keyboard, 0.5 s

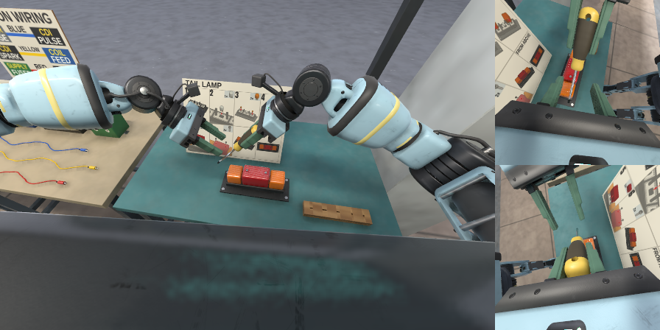R -1 343 358, -63 77 5, 16 6 98, 32. L -81 359 358, 73 68 -4, -7 1 -100, 52. Base. Head 4 52. Camera 597, 0 79 62, 100 0 0

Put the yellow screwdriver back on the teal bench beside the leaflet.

R> a11 f9 i11 q11 j4 x8 L> r14 w3 j5 z3
